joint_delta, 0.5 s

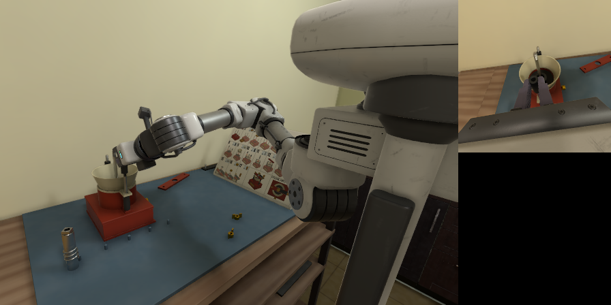R joints 36 106 -79 137 -131 93 96, 689 205 1135, 86 9 -50, 11 -99 1, 15. Torso joints 677. Base. Camera 89 435 1362, 65 -69 -30, -71 -70 7

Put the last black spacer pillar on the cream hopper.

R496493478506480500511485
